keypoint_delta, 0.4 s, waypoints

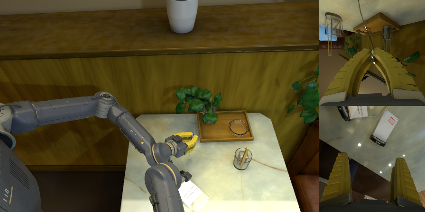R -34 911 312, 0 100 0, 53 0 -85, 110. L 97 1013 673, 70 41 58, -68 14 72, 3. Camera 1179, -5 75 66, 100 6 0

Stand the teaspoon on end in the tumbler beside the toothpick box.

R500500500 L603489504561422452544425451
